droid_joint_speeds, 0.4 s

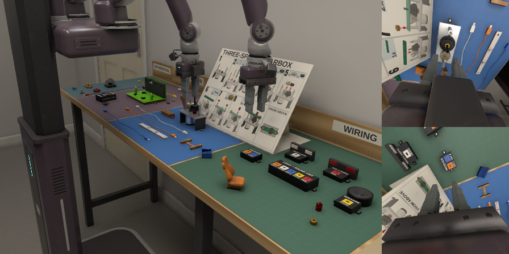R joints 45 52 13 96 0 20 -120, 348 -480 152, -1 0 -100, -97 26 1, 29. L joints -51 55 24 75 1 25 -40, 341 -161 117, 1 -1 -100, -100 1 -1, 32. Torso joints 910. Base. Camera -378 -1159 464, 55 76 -36, 81 -58 1

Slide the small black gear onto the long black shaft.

[0.00, 0.00, 0.00, 0.00, 0.00, 0.00, 0.01, 0.69, 0.24, -0.42, 0.13, 0.41, 0.01, -0.12, -0.25, 0.66, 0.000, 0.000, 0.000, 0.000]
